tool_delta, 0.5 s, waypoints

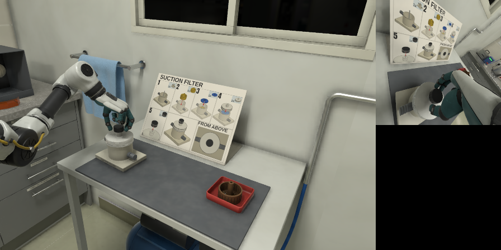R -236 424 873, -1 100 -1, 99 1 13, 40, tips 15 19 125, 24 74 126, 6 74 126, -10 41 60, -22 40 54. Base. Camera 568, 2 42 91, 100 -4 0

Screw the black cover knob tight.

R500500500500500366499t500501500i499500500m500500500r500499506l500499504 B500500501
